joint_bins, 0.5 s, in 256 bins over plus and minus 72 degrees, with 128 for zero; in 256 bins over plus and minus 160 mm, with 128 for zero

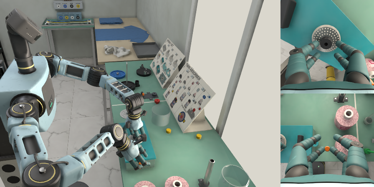R joints 81 75 -95 127 -132 61 -26, 497 -274 136, 57 0 -82, 0 -100 0, 29, tips 18 -23 131, 19 23 131, -19 14 129, -19 -14 130. L joints 73 -7 -80 59 -110 91 10, 490 -86 99, 0 0 -100, 59 -81 0, 40, tips 19 28 132, 19 -28 131, -19 -27 131, -19 27 131. Torso joints 725. Base. Camera 335 -891 885, 19 82 -54, 98 -20 3

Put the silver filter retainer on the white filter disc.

128 128 128 128 128 128 128 68 128 128 128 128 128 128 128 128 128 128 128 128 127 120 134 111 122 128 223 91 128 128 128 128 128 128 128 128 128 128 128 128 128 128 128 128
